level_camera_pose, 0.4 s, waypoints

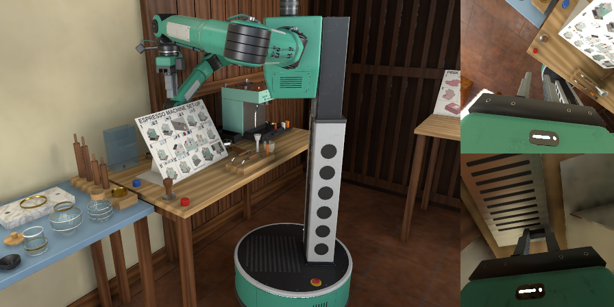R -288 606 1699, 0 100 -1, 77 -1 -63, 30. L -195 224 1165, -1 100 0, 24 0 97, 25. Base. Camera 628, -1 35 94, 100 2 0
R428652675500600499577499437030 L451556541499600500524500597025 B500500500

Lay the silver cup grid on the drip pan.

R428643675500600499577499437001
